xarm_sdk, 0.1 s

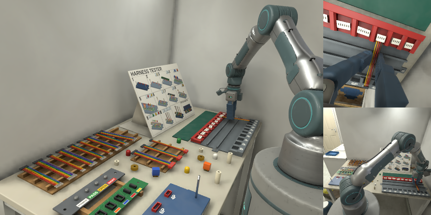R 330 -549 28, -8 -1 -100, -6 -100 1, 13. Base. Camera 166 756 466, 38 -87 -31, -90 -42 8
arm.set_servo_cartesian([329.7, -548.9, 27.9, 179.4, 4.7, -3.5])
arm.set_gripper_position(125)
base.move(0.0, 0.0, 0.0)

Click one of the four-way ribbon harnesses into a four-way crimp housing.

arm.set_servo_cartesian([326.7, -548.6, 27.5, 179.5, 1.2, -3.5])
arm.set_gripper_position(77)
base.move(-0.2, 0.0, 0.0)
